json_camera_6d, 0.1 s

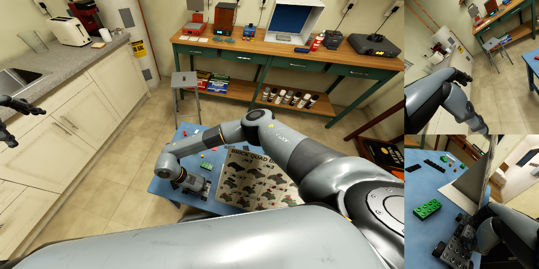R -26 238 638, 0 57 82, 96 24 -17, 25, tips 17 26 123, 25 68 124, 6 67 125, -13 42 57. L -516 -25 393, 0 57 82, 12 81 -57, 96, tips 17 13 122, 29 -106 123, 6 -107 125, -18 -107 121. Base. Head -7 55. Camera 718, 0 -58 -82
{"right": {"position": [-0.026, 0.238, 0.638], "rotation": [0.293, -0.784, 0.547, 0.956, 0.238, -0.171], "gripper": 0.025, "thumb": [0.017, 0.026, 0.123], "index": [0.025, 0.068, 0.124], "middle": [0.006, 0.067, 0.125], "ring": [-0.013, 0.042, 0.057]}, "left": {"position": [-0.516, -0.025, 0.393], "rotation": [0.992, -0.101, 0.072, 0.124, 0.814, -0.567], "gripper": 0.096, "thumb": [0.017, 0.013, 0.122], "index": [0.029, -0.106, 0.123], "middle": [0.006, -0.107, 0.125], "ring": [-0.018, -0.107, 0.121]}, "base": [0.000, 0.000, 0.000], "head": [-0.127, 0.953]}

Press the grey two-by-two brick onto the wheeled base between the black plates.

{"right": {"position": [-0.026, 0.240, 0.641], "rotation": [0.294, -0.784, 0.547, 0.956, 0.238, -0.171], "gripper": 0.011, "thumb": [0.020, 0.055, 0.112], "index": [0.024, 0.053, 0.120], "middle": [0.006, 0.052, 0.118], "ring": [-0.013, 0.041, 0.057]}, "left": {"position": [-0.516, -0.025, 0.393], "rotation": [0.992, -0.101, 0.072, 0.124, 0.814, -0.567], "gripper": 0.096, "thumb": [0.017, 0.013, 0.122], "index": [0.029, -0.106, 0.123], "middle": [0.006, -0.107, 0.125], "ring": [-0.018, -0.107, 0.121]}, "base": [0.000, 0.000, 0.000], "head": [-0.127, 0.953]}
